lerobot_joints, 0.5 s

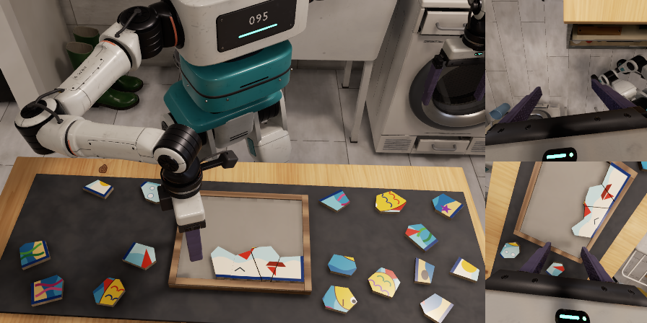R joints 84 59 -70 99 -91 105 -36, 461 -329 84, 1 0 -100, 97 -25 1, 77. L joints 108 78 -100 105 -84 96 5, 406 422 75, 0 0 -100, -38 -93 0, 128. Torso joints 356. Base. Camera 957 -489 916, -56 31 -76, 49 87 0
{"right_j1.pos": 84.4, "right_j2.pos": 59.4, "right_j3.pos": -70.4, "right_j4.pos": 99.5, "right_j5.pos": -90.6, "right_j6.pos": 104.8, "right_j7.pos": -36.2, "right_grip.pos": 60, "left_j1.pos": 108.4, "left_j2.pos": 77.8, "left_j3.pos": -100.4, "left_j4.pos": 104.8, "left_j5.pos": -84.3, "left_j6.pos": 96.2, "left_j7.pos": 4.8, "left_grip.pos": 100, "t1.pos": 356.2, "forward.pos": 0.0, "left.pos": 0.0, "turn_left.pos": 0.0}

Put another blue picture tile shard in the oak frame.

{"right_j1.pos": 84.4, "right_j2.pos": 59.7, "right_j3.pos": -70.3, "right_j4.pos": 99.6, "right_j5.pos": -90.5, "right_j6.pos": 104.8, "right_j7.pos": -36.3, "right_grip.pos": 60, "left_j1.pos": 108.3, "left_j2.pos": 77.6, "left_j3.pos": -100.4, "left_j4.pos": 104.9, "left_j5.pos": -84.2, "left_j6.pos": 96.1, "left_j7.pos": 5.1, "left_grip.pos": 100, "t1.pos": 356.2, "forward.pos": 0.0, "left.pos": 0.0, "turn_left.pos": -7.3}
